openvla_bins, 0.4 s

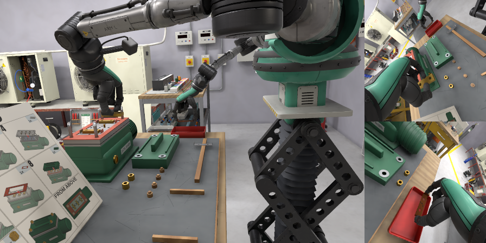R 14 -16 1134, 7 96 27, -99 2 17, 44, tips 15 7 125, 15 87 125, 6 45 62, -10 43 56, -22 42 51. L -176 -15 652, -1 96 28, -15 27 -95, 6, tips 18 -32 107, 19 -60 109, 7 -45 62, -10 -42 56, -22 -41 51. Base. Camera 374, -6 -96 -27

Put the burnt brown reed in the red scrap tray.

134 134 133 128 128 128 77 128 128 128 128 128 128 128 128 128 128 128 128 128 128 128 128 128 128 128 128 128 0 128 128 128 128 128 128 128 128 128 128 128 128 128 128 128 128 128 128
